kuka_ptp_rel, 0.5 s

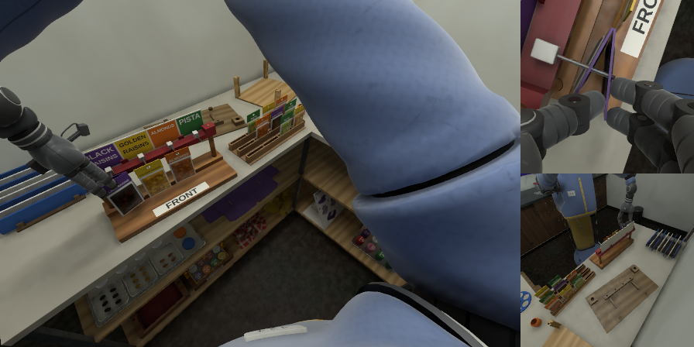R joints 123 -13 -112 95 -71 29 -25, 613 259 187, 6 -19 -98, -78 -62 7, 1, tips 0 -13 176, 15 11 178, -15 10 178. Torso joints 641. Base. Camera 132 -25 636, 64 -22 -73, -32 -95 0

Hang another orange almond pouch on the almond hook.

GRIP(14.3)
SET_thumb({thumb_x 0.0, thumb_y -5.3, thumb_z 0.1})
SET_index({index_x 0.0, index_y 4.8, index_z 0.1})
SET_middle({middle_x 0.0, middle_y 6.1, middle_z 0.0})
